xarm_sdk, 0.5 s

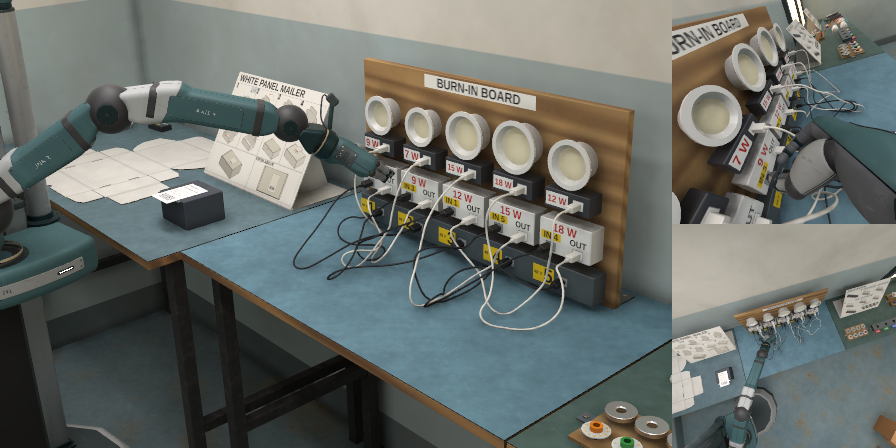R 570 658 185, -5 87 -49, 94 -12 -32, 5, tips 15 33 123, 16 62 124, 6 44 73. Base. Camera 1785 -693 802, -66 65 -38, 71 70 -5
arm.set_servo_cartesian([569.7, 658.4, 184.5, -146.6, -54.1, 54.3])
arm.set_gripper_position(47)
arm.move_thumb(15.3, 32.6, 122.9)
arm.move_index(15.9, 62.3, 124.0)
arm.move_middle(5.8, 43.5, 73.0)
base.move(0.0, 0.0, 0.0)

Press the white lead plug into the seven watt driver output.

arm.set_servo_cartesian([497.2, 603.7, 192.1, -140.3, -50.7, 47.9])
arm.set_gripper_position(98)
arm.move_thumb(14.9, 28.1, 124.0)
arm.move_index(15.4, 65.9, 125.0)
arm.move_middle(6.1, 43.6, 73.6)
